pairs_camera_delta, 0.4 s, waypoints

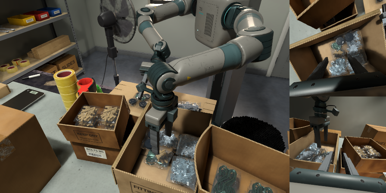R 6 4 795, -28 86 -43, -94 -16 31, 43. L 61 157 675, 5 81 59, 54 -52 67, 80. Camera 714, -5 -81 -59

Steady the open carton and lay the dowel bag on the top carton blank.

R: position x=-4 y=+45 z=+1 rotation rx=+0.2 ry=-0.2 rz=+0.1 grip=-6 | L: position x=+3 y=+35 z=+21
